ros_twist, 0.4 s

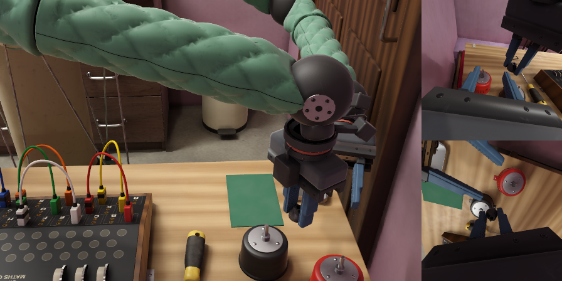R 999 1 906, -1 0 -100, 99 -14 0, 25. L 1013 71 904, 58 -77 -26, -80 -60 0, 50. Camera 1301 -409 1399, -63 51 -59, 63 78 -1

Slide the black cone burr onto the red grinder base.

right_twist: {linear: {x: 0.097, y: 0.054, z: -0.024}, angular: {x: 0.00, y: -0.02, z: -1.51}}
right_gripper: {position: 0.020}
left_twist: {linear: {x: 0.015, y: -0.020, z: -0.019}, angular: {x: 0.00, y: 0.00, z: 0.00}}
left_gripper: {position: 0.050}
